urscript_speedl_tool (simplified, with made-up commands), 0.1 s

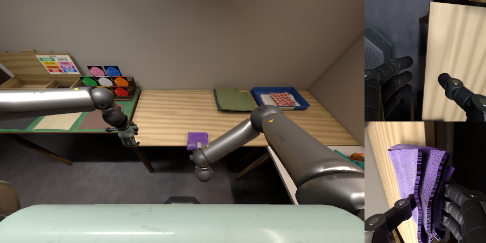R 99 709 345, 0 57 82, 0 82 -57, 17, tips 0 -18 145, 23 14 147, 0 16 146, -23 14 147. L -262 586 339, 0 99 14, 1 -14 99, 36, tips 0 28 145, 23 -26 147, 0 -26 146, -23 -26 147. Base. Head 0 52. Camera 1489, 0 79 61, 100 0 0

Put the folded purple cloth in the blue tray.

right: speedl(in_tool([0.002, 0.001, 0.004, 0.00, 0.00, 0.00]), a=5)
right: rq_move(255)
right: set_thumb([0.000, 0.016, 0.001])
right: set_index([0.000, 0.000, 0.000])
right: set_middle([0.000, -0.015, 0.000])
right: set_ring([0.000, 0.000, 0.000])
left: speedl(in_tool([0.000, 0.000, 0.000, 0.00, 0.00, 0.00]), a=5)
left: rq_move(182)
left: set_thumb([0.000, 0.000, 0.000])
left: set_index([0.000, 0.000, 0.000])
left: set_middle([0.000, 0.000, 0.000])
left: set_ring([0.000, 0.000, 0.000])
set_base([0.000, 0.000, 0.00])
set_head([0.00, 0.00])
